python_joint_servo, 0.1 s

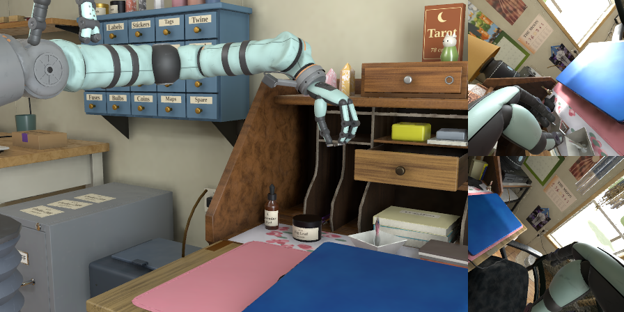R joints 143 39 -88 108 -112 96 -111, 401 55 1153, 0 0 -100, 100 0 0, 81, tips 13 -10 103, 18 89 104, 3 90 105. L joints 7 92 6 80 120 -58 -3, 501 588 990, 14 -1 -99, -98 10 -14, 17, tips 13 -21 104, 17 -49 105, 4 -52 105. Torso joints 213. Camera 882 -305 1106, -56 81 -15, 82 57 -1
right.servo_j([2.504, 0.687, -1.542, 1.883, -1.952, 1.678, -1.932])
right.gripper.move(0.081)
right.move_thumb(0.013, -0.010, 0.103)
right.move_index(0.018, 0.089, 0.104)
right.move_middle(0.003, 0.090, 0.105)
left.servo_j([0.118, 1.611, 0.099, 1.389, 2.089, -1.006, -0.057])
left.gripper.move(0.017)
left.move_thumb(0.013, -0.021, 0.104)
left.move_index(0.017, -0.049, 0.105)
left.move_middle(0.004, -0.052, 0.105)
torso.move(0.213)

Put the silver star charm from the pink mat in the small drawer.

left.servo_j([0.356, 1.566, -0.072, 1.211, 2.005, -1.020, -0.025])
left.gripper.move(0.001)
left.move_thumb(0.014, -0.029, 0.102)
left.move_index(0.017, -0.044, 0.103)
left.move_middle(0.003, -0.049, 0.105)
